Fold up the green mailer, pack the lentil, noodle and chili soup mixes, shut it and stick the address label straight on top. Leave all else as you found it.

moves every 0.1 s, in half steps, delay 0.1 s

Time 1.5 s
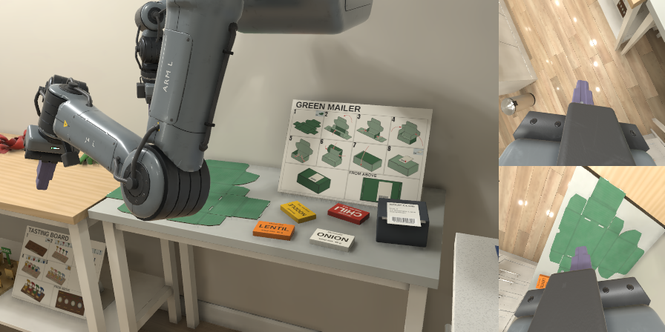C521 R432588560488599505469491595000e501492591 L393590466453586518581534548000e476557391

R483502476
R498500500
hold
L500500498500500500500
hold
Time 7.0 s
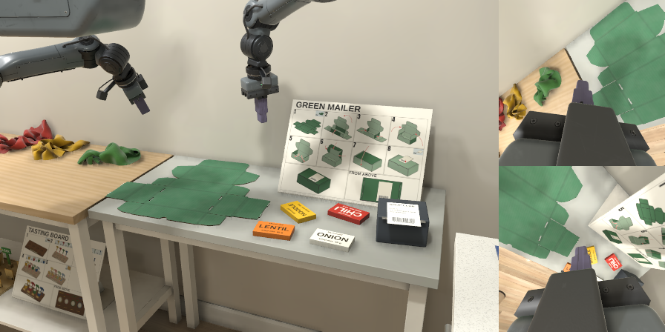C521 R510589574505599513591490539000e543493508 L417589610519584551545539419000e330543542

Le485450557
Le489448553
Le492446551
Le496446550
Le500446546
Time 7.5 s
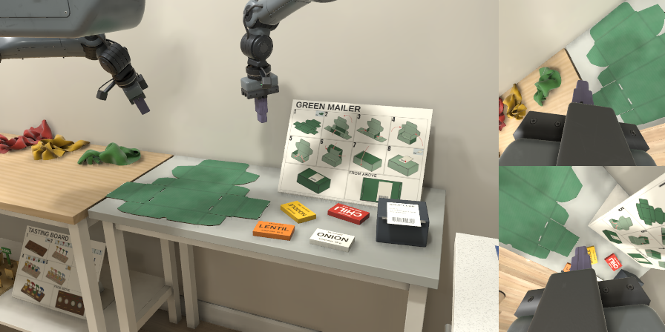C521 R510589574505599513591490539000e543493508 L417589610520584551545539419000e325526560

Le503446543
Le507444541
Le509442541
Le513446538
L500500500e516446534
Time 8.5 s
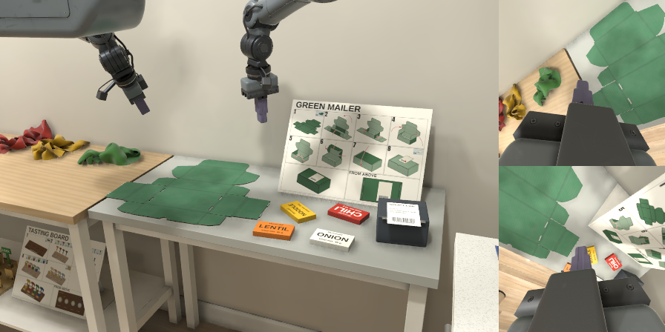C521 R510589574505599513591490539000e543493508 L417589610520584551545539419000e334495580

Le528458518
hold
hold
hold
R494496503496500501500 L494498501485500506500
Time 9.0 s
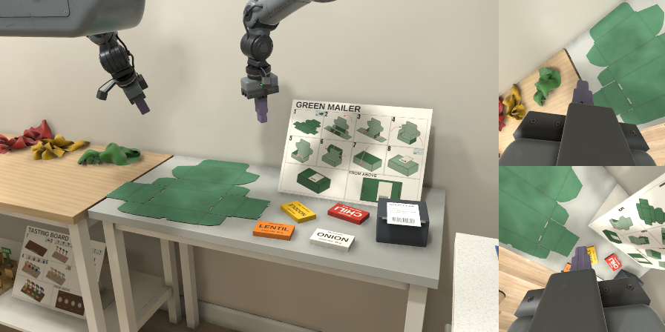C521 R510589574505599513591490539000e543493508 L417589610520584551545538419000e337489582

R487492508494498503500 L488494502470498512500
R484488512494498503500 L487490506464498514500
R485490508492498503500 L488490501464498514500
R483492508490498503500 L486488498464498514500e531480510
R483490510492498503500 L486490502464498514500e535480510
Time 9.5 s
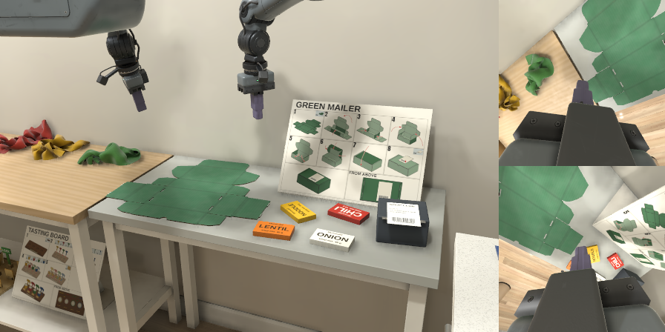C521 R506587576502600506591495541000e540492512 L414587610510596525543519412000e341486584

R485490510492498503500 L488490502464498514500
R489492509492498503500e481486524 L488490499468498512500
R491494505 L492492501481500508500
L498498502494500503500
R500500498
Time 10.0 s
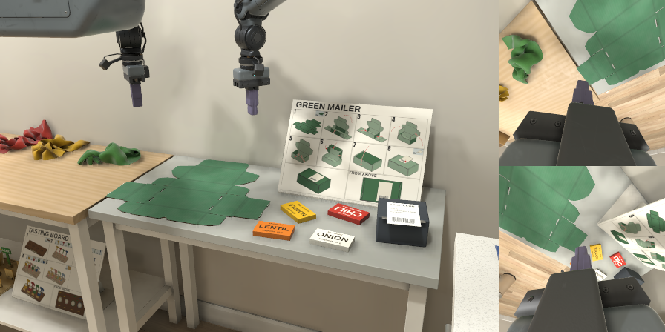C521 R503585578500600500590500543000e535490518 L411585611500600500543500410000e350483586

hold
hold
hold
R500502500 L500502500
R500510500e500510500 L500508500e500508500
R500520500e500520500 L500520500e500518500
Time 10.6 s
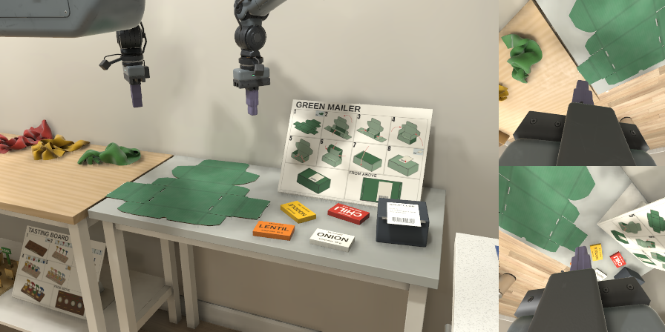C521 R503585578500600500590500543000e535490518 L411585611500600500543500410000e350483586

R500530498e500530500 L500530498e500530500
R500538500e500536500 L500538500e500536500
R500546500e498544502 L500546500e500544500
R500548500e498544502 L500546500e502546500
R500546500e498542500 L500544500e502542500
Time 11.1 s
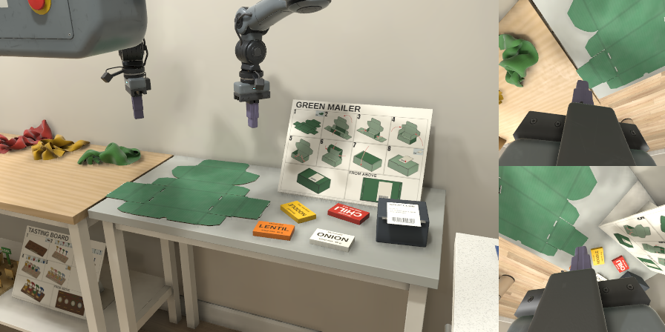C521 R503596578500600500590500543000e535499518 L411596610500600500543500410000e350492586

R500534500e500536500 L500536500e500536500
R500532500e500534500 L500534500e500534500
R500532500e500532500 L500532500e500532500
R500534500e500532500 L500534500e500532500
R500534500e500534500 L500534500e500534500
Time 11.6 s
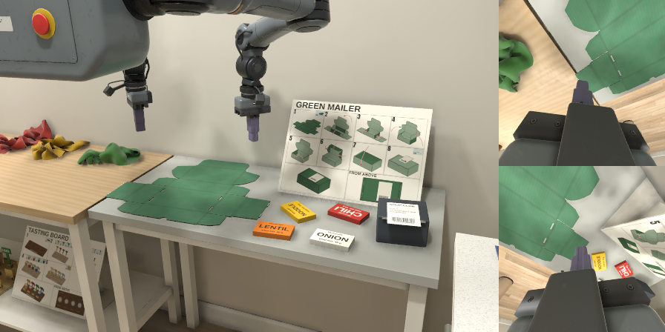C521 R503606578500600500590500543000e535509518 L411606610500600500543500410000e350502586

R500532500e500534500 L500532500e498534500
R500532500e500534500 L500532500e498532500
R500534500e500534500 L500534500e500534500
R500536500e500534500 L500536500e500534500
R500536500e500536500 L500536500e500536500
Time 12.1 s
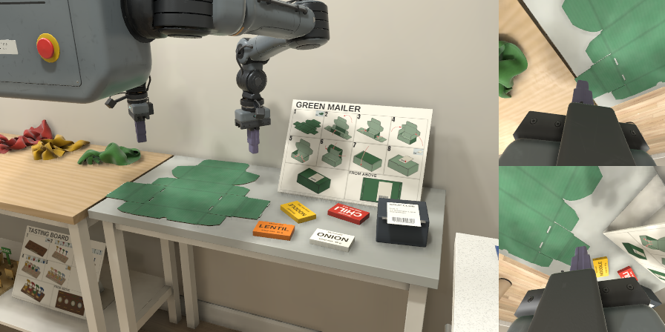C521 R503615578500600500590500543000e535518518 L411615610500600500543500410000e350512586

R500534500e500536500 L500534500e500536500
R500534500e500534500 L500532500e500534500
R500534500e500534500 L500532500e500532500
R500532500e500532500 L500532500e500532500
R500530500e500530500 L500532500e500532500
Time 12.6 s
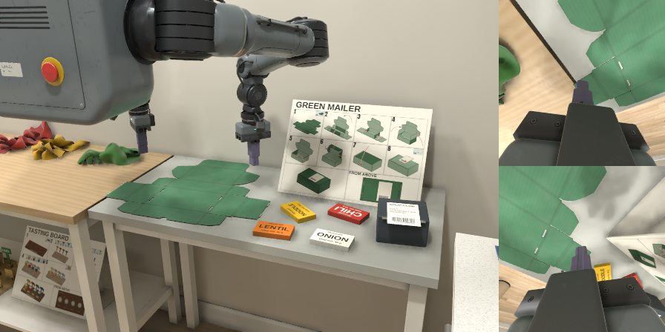C521 R503625578500600500590500543000e535528518 L411625610500600500543500410000e350521586

R500532500e500532500 L500532500e500532500
R500532500e500532500 L500532500e500532500
R500530500e500532500 L500530500e500530500
R500530500e500530500 L500532500e500530500
R500530500e500530500 L500530500e500532500
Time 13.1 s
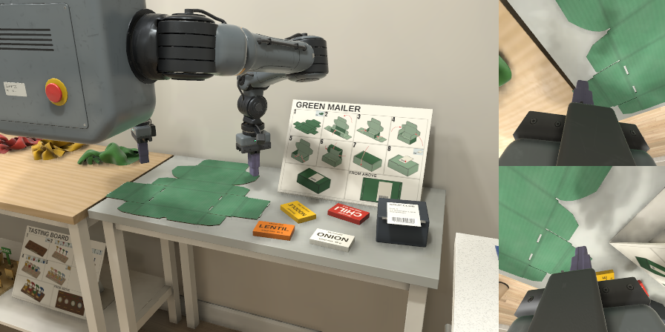C521 R503634578500600500590500543000e535537518 L411634610500600500543500410000e350530586

R500528500e502528500 L500528500e498530500
R500522500e504528500 L500522500e496526501
R500512500 L500512500e496516500
R500502500
hold
